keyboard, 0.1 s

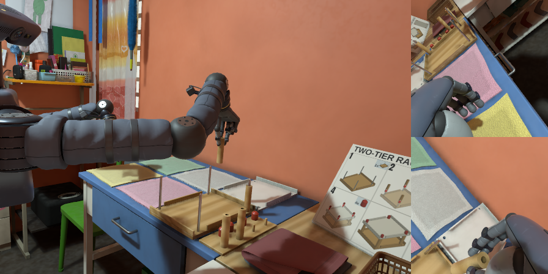R 69 196 1020, 0 100 0, 46 0 89, 13, tips 15 30 124, 24 55 125, 6 60 126, -10 43 56, -22 41 51. L -363 329 1193, 0 100 0, -70 0 72, 50, tips 15 -15 124, 21 -79 125, 4 -79 125, -12 -80 122, -28 -82 109. Base. Camera 432, 1 18 98, 100 -7 0

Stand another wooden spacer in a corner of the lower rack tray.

R> a8 f1 w15 x13
